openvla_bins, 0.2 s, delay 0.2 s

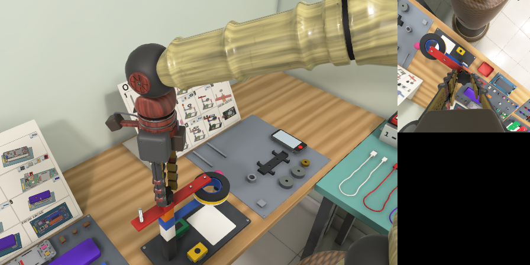R -72 118 691, 0 77 64, -15 63 -76, 35. Base. Camera 795, 0 -77 -64

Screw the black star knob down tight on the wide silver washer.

128 128 128 128 127 126 94 128 128 128
